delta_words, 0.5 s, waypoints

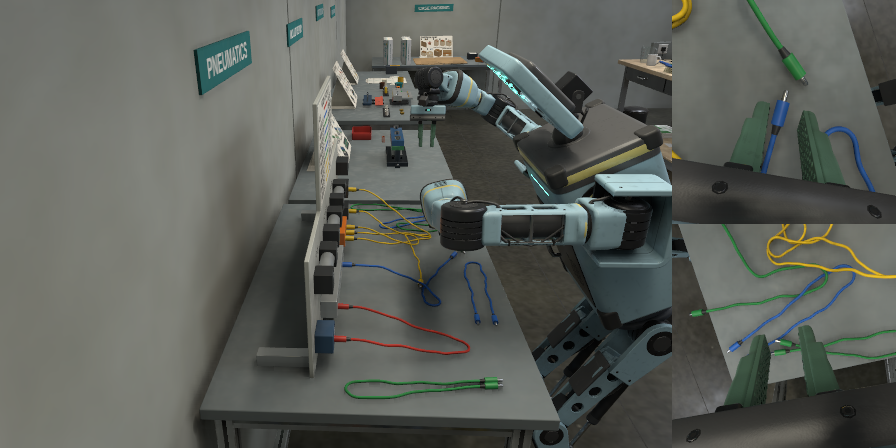R 288 480 1729, -3 97 -25, -100 -1 9, 26. L 336 700 1446, 28 86 43, 84 0 -54, 26. Base. Camera 761, -1 40 91, 100 2 0

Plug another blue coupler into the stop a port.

R right 0 L right 1 down 46 away 2 cw 3 B500500500
